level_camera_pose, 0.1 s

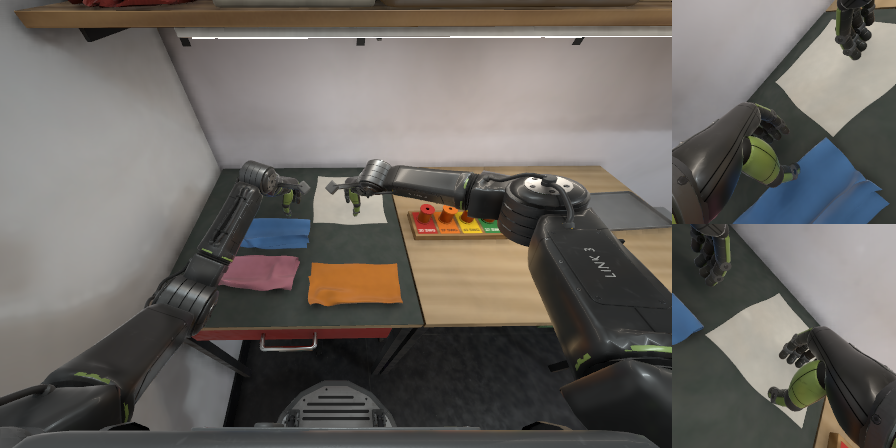R 52 527 537, 0 100 3, -25 -3 97, 45, tips 15 17 124, 21 77 125, 4 77 125, -12 77 122, -28 80 109. L -138 528 535, 0 100 2, -24 2 -97, 46, tips 15 -16 124, 21 -77 125, 4 -77 125, -13 -78 122, -28 -79 109. Base. Head 0 49. Camera 1414, 0 75 66, 100 0 0
R513632384500600503475497597045t500500500i500500500m500500500r500500500l500500500 L465632384500600502476502403046t500500500i500500500m500500500r500500500l500500500 B500500500 E500500

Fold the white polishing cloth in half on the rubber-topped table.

R520633387500600503475497597050t500498500i500502500m500502500r500503500l500502500 L473634386501600502476502403050t500502500i500498500m500498500r500498500l500497500
